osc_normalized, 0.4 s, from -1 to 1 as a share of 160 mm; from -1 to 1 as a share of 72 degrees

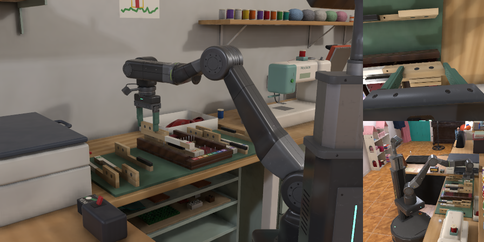R 503 477 108, 0 -1 -100, 76 65 0, 89. Base. Camera -905 351 469, 97 0 -24, 0 -100 0

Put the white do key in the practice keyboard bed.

[-0.001, -0.001, -0.059, 0.000, 0.000, 0.000, -0.38, 0.000, 0.000, 0.000]
